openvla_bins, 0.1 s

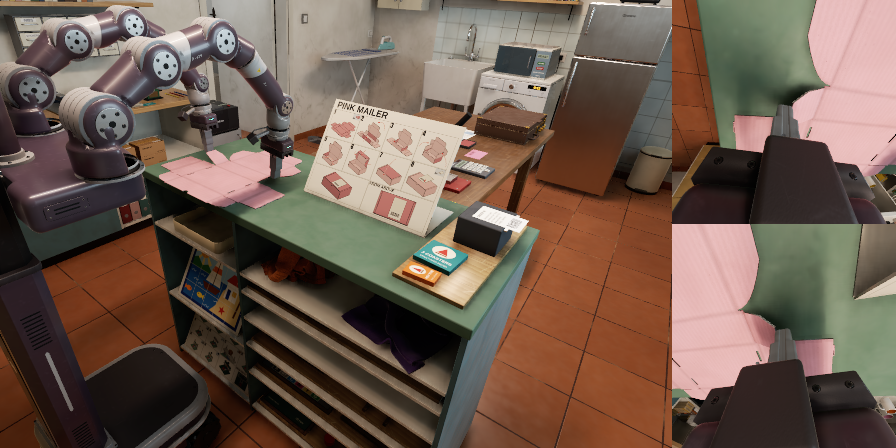R -192 -161 1277, -13 83 55, 78 43 -46, 0. L -457 -273 1448, 5 89 44, 79 24 -56, 0. Base. Camera 551, 4 -87 -50

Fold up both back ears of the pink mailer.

131 133 128 125 130 125 0 125 130 132 130 125 132 0 128 128 128
